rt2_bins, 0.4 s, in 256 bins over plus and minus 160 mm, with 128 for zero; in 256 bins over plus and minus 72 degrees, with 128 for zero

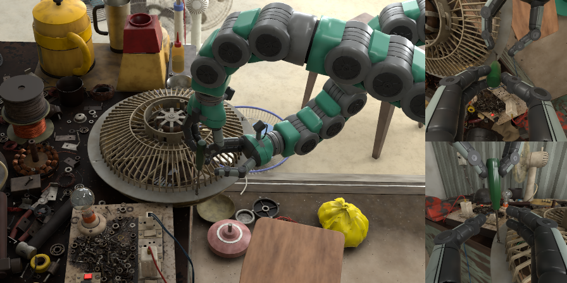R 766 215 147, 64 76 3, 76 -64 3, 31, tips 0 -24 146, 12 23 147, -12 24 147. L 786 249 222, 9 -1 -100, -92 38 -9, 11, tips 0 14 145, 12 -15 145, -12 -14 145. Camera 435 1195 1163, 24 -70 -67, -94 -35 3

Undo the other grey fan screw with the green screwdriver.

0 128 128 128 128 128 128 193 128 128 128 128 128 128 128 128 128 128 127 128 128 128 128 255 128 128 128 128 128 128 128 128 128
